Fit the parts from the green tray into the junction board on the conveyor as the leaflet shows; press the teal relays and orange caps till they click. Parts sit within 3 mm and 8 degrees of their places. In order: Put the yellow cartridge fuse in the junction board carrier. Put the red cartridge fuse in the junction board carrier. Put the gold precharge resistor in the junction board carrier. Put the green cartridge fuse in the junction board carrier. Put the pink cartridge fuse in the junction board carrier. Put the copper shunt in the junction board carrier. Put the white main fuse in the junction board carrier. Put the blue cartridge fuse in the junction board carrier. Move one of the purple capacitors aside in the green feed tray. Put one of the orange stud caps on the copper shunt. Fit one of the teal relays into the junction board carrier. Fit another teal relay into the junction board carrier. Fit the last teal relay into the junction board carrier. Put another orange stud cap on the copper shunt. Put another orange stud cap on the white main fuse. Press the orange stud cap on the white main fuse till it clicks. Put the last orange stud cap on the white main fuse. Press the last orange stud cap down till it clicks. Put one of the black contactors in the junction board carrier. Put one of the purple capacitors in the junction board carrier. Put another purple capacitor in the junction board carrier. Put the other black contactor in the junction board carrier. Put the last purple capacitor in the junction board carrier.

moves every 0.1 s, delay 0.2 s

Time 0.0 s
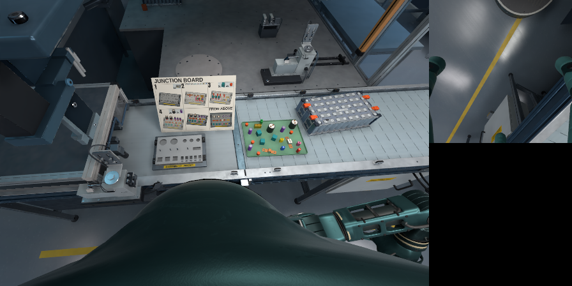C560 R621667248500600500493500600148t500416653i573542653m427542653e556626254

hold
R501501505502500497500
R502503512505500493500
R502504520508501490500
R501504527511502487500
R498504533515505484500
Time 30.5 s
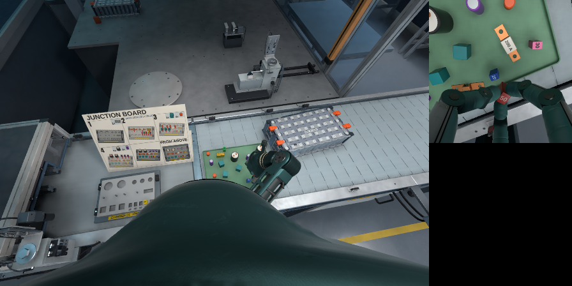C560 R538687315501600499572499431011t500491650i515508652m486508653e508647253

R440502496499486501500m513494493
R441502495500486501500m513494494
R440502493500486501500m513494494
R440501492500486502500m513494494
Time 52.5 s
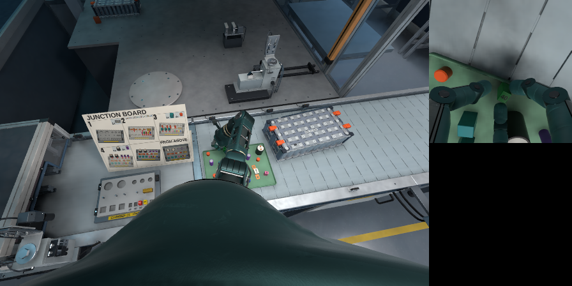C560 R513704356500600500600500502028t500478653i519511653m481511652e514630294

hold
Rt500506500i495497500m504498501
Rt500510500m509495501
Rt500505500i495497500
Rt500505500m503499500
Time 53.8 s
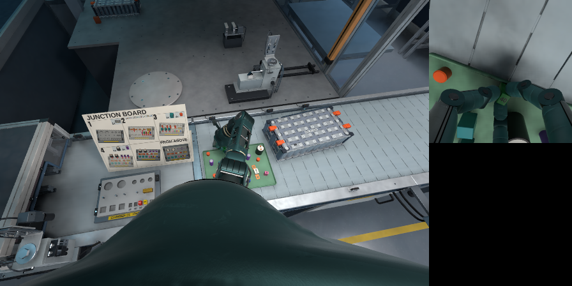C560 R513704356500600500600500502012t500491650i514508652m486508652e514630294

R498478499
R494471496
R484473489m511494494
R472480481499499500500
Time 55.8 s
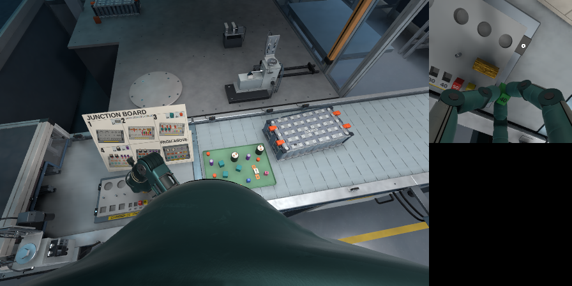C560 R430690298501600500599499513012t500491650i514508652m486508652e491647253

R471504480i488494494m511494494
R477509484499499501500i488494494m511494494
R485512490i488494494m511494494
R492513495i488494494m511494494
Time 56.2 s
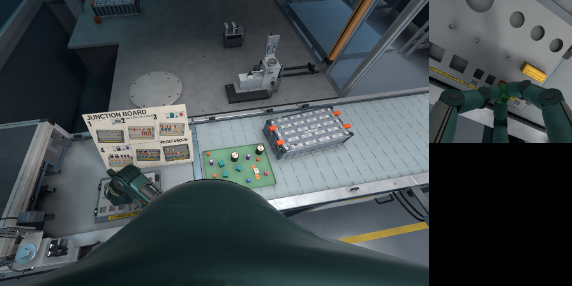C560 R415693288501600500599499516012t500491650i514508652m486508652e486647253

R498510498i488494494m511494494
R500505500i488494494m511494494
Ri488494494m511494494
Rt500501499i488494494m511494494
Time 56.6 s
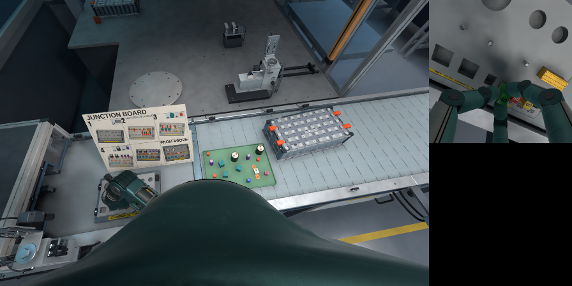C560 R414696287500600500599500516012t500491650i514508652m486508652e486646253

Ri488494494m511494494
R500500500501500498500i488494494m511494494
R500501500501500496500i488494494m511494494
R499501501501500496500i488494494m511494494
Ri488494494m511494494
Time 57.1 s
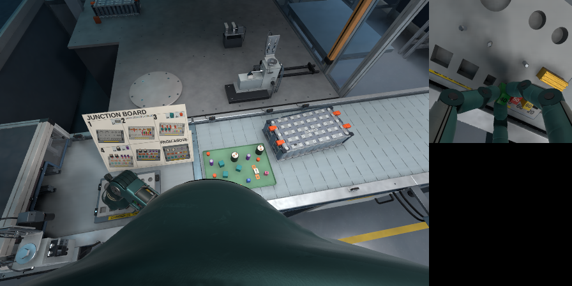C560 R414696287503600501599497516012t500490649i514508652m486508652e485646254

R500501500i488494494m511494494
Ri488494494m511494494
R501501499i488494494m511494494
R501502499i488494494m511494494
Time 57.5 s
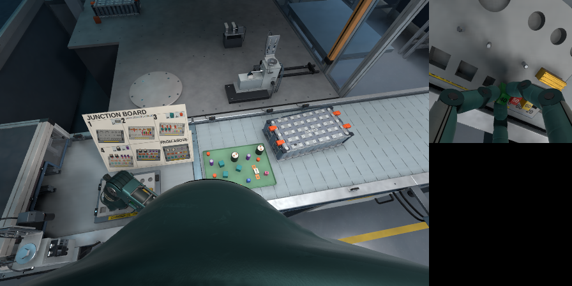C560 R414697287505600501599495516012t500490649i514508652m486508652e484646254

R500502500i488494494m511494494
R499503500i488494494m511494494
R499504500i488494494m511494494
R500505500t500501500i488494494m512494494
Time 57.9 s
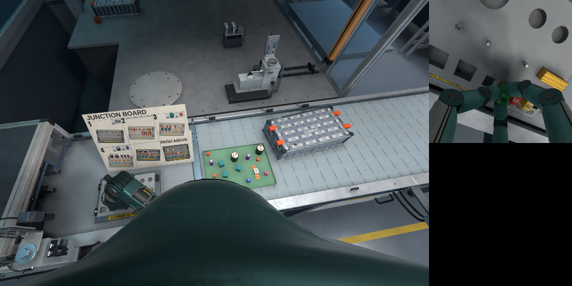C560 R414697287505600501599495516012t500490649i514508652m486508652e484646254

R500507501i488495494m512494494
R500508501i488495494m512494494
R500508501i489495495m512494495
Ri489495495m512494494
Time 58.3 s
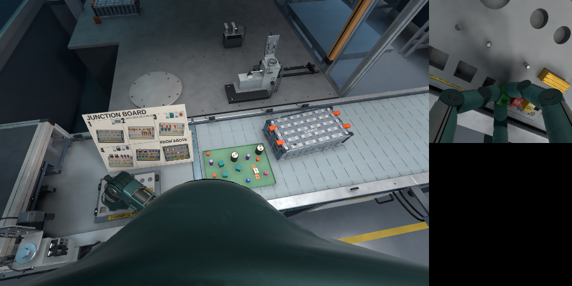C560 R413699288504600501599496516011t500490650i514508651m486508652e483646254

Ri489495495m512494494
Ri488495494m512494494
R500500500500499500500i488495494m512494494
Ri488495494m512494494
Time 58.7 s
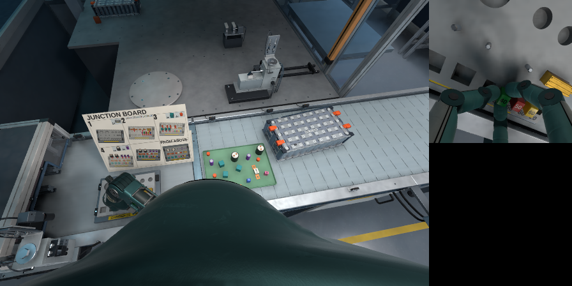C560 R414700287505600501599495516012t500490650i514508652m486508652e484646254

R500500501i490496495m510495495
Rt499500500i495498498m505497498
Ri499500500m501500500
Rt500499500i501500500m499500500
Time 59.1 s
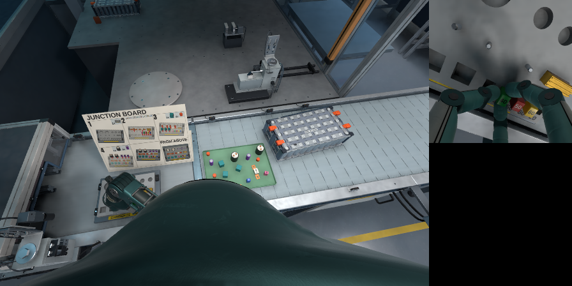C560 R414700287505600501598495517012t500490650i514508652m485508652e484646254

R500500500500499500500t500498500i501501500m499501500
Rt500497500i502501499m499501499
R500499500500500500500t500497500i502501499m498501499
R500494500500501500500t500492501i504503500m495503500
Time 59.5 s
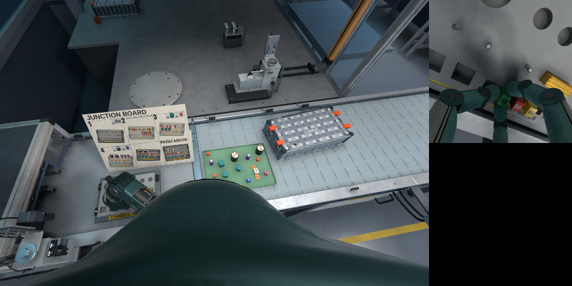C560 R414700287505600501598495517016t500489650i516509652m484509652e484646254

R500487500t500492502
R506483503500503501500t500493502i502501501m498501501
R516484509500507501500t500496501
R529488515499511501500
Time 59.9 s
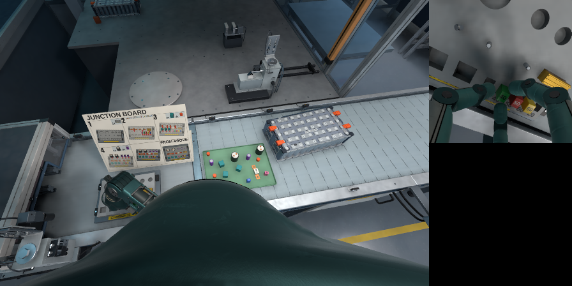C560 R414696288505600501599495516027t500481651i519511652m479512652e484646254

R538493520499514502500
R546498523499517502500t500499501
R553500525500520501500
R556501525500522500500
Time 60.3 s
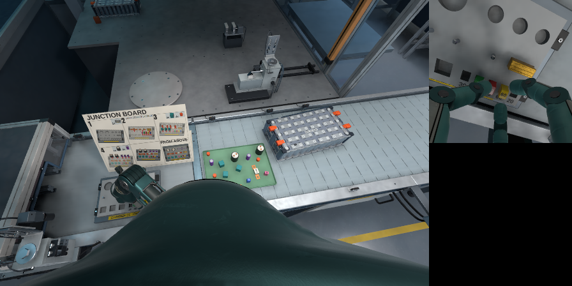C560 R428692294502600499600498498029t500478652i520511653m480512653e493648250

R558502524500523499500
R559502523501524499500
R560502523501524499500
R560501521501524499500
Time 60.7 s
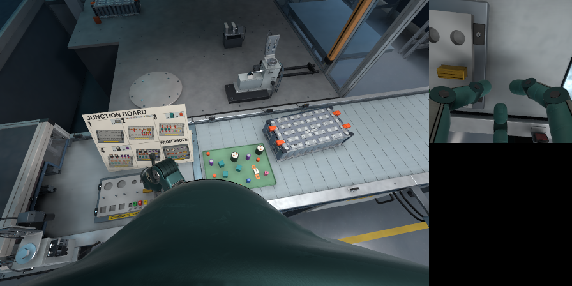C560 R452692305500600498594500466029t500477653i520511653m480512653e500648242

R561501519500524498500
R562501518500525498500
R562501517501525498500
R563501515501524498500
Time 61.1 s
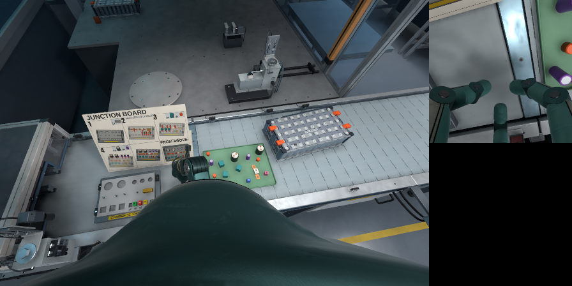C560 R478693314499600498575499434029t500477653i520511653m480512653e500648239

R563501513500524498500
R563500512500524498500
R564500512500524498500
R563500510500523498500
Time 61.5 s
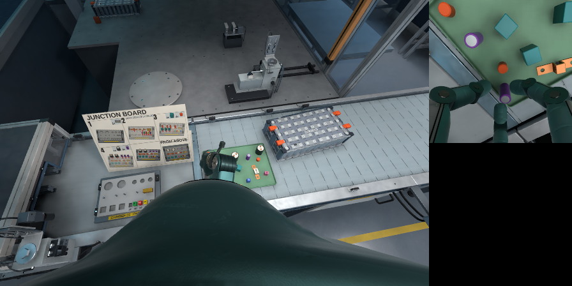C560 R506693319499600499546499411029t500477653i520511653m480512653e500648242

R563499508500522498500
R561499507500521499500
R556498505501520499500
R550498504501518499500
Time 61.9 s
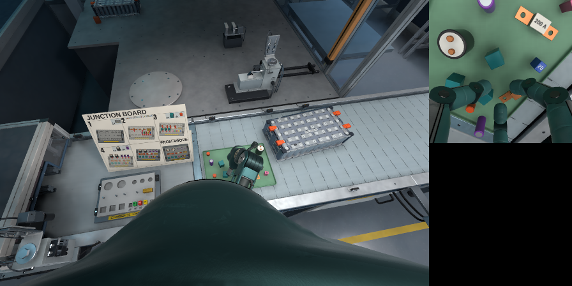C560 R536693323499600499510499401029t500477653i520511653m480512653e504648251

R544498503500515499500
R538498502500513499500
R531498501500511499500
R524500501500508499500
